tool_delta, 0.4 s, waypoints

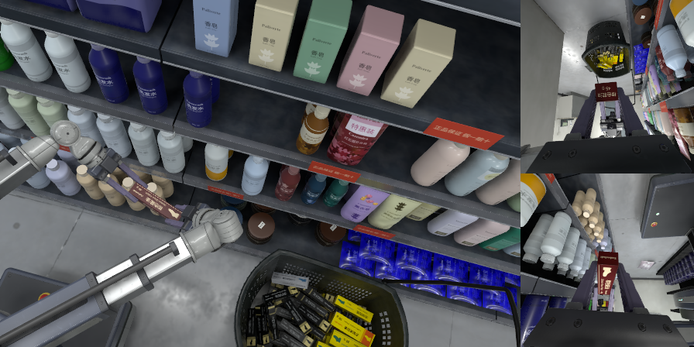R -123 1109 355, -60 73 33, -49 0 -87, 35. L -223 1087 410, 67 64 -37, 49 0 87, 35. Camera 1932, 9 91 40, 99 -10 0

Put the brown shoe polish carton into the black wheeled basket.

R500500500500500500497 L500500501500500500540
